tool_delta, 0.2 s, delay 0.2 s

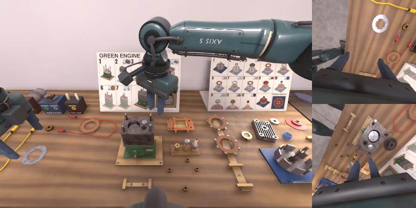R 0 284 321, 0 100 1, -74 0 67, 26. L -362 322 231, 0 100 0, 1 0 100, 84. Base. Head 0 40. Camera 507, 0 64 77, 100 0 0

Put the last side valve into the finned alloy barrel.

R456442556501500495500 L500500500500500500500 B500500500 E499500
